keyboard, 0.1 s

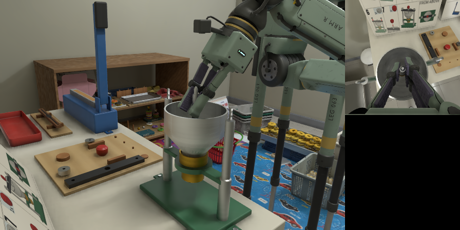R 43 151 505, -50 84 -20, -38 0 93, 11. Camera 1158, 0 31 95, 100 -1 0

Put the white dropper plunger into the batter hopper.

> z37
